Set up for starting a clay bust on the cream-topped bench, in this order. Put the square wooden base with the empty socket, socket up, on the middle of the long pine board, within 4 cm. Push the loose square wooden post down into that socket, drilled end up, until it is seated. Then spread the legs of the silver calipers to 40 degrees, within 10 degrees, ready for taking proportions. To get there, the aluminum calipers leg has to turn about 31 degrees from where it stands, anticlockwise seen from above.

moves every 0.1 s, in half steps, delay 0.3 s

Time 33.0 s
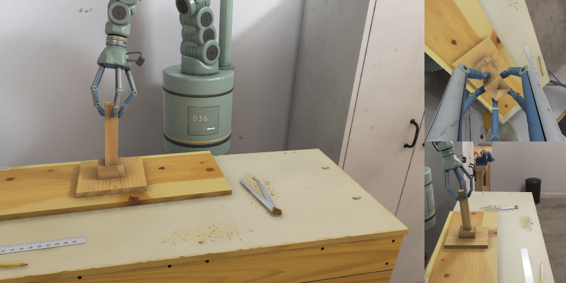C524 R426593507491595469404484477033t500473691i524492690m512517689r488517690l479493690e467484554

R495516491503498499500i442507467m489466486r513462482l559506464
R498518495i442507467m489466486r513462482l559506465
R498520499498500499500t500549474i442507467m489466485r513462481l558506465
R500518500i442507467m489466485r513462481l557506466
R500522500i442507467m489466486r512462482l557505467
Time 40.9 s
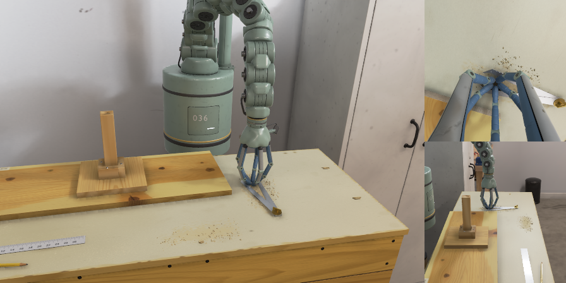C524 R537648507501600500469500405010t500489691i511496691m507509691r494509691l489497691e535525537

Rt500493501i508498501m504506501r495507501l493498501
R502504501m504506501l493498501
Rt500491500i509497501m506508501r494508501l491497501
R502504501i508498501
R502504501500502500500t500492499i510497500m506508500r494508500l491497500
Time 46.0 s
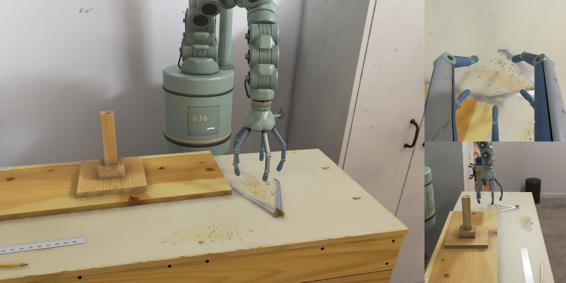C524 R539633508501600498464499407130t500428692i568478691m542557691r458558691l432478691e538514543

R499472497
R500488500
hold
R500500500
hold
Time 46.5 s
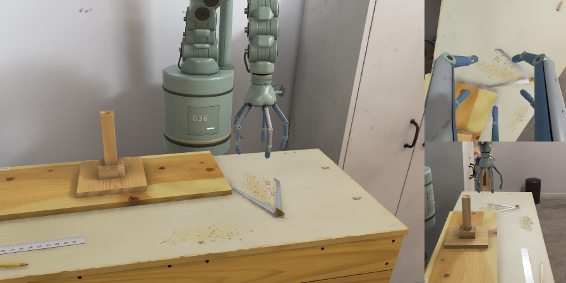C524 R540617508503600494464495407131t500428692i568478691m542558691r458558691l432478691e537502551

hold
hold
hold
hold
hold
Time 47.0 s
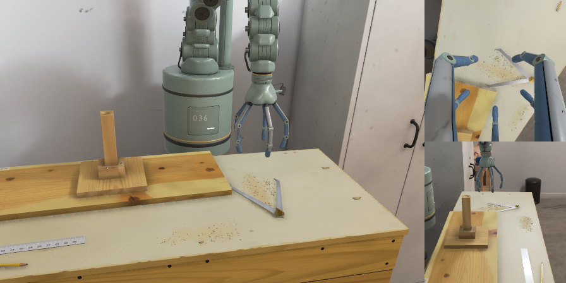C524 R540616508503600494464495407131t500428692i568478691m542558691r458558691l432478691e537502551

hold
hold
hold
hold
hold
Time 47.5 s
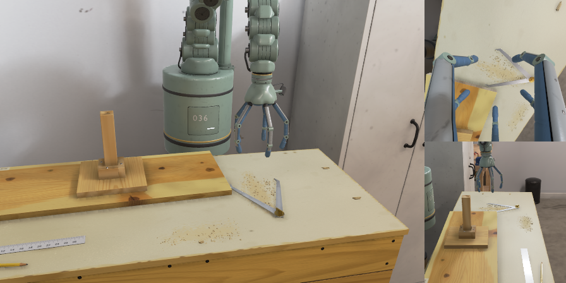C524 R540616508503600494464495407131t500428692i568478691m542558691r458558691l432478691e537502551

done
